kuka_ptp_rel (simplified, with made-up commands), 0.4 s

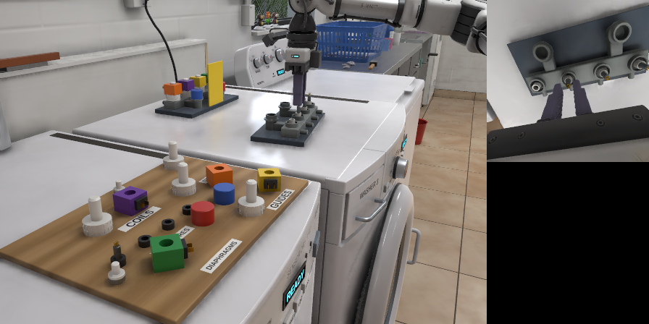R joints 78 102 -82 98 -77 96 13, 690 -244 85, 0 0 -100, 13 -99 0, 18. Torso joints 688. Base. Camera 342 712 317, 43 -83 -36, -89 -46 0

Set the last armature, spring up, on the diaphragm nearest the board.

PTP_REL {A1 -2.96, A2 2.19, A3 1.79, A4 4.44, A5 2.98, A6 0.11, A7 11.15}
GRIP(23.4)
